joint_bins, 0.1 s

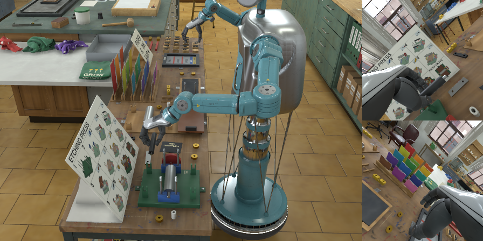R joints -19 61 46 136 67 -87 22, 352 -417 209, 0 0 -100, 100 0 0, 60, tips 15 10 124, 21 84 125, 4 85 125. L joints 26 81 -27 98 70 -44 17, 496 492 132, 9 -1 -100, -100 0 -9, 15, tips 15 -31 124, 23 -61 126, 7 -61 125. Torso joints 350. Base. Camera 353 1636 949, 3 -85 -53, -100 -3 0

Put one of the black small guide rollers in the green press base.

128 128 128 128 128 128 128 159 128 128 128 128 128 128 128 128 128 135 121 131 104 143 123 98 0 128 128 128 128 128 128 128 128 128 128 128 128 128
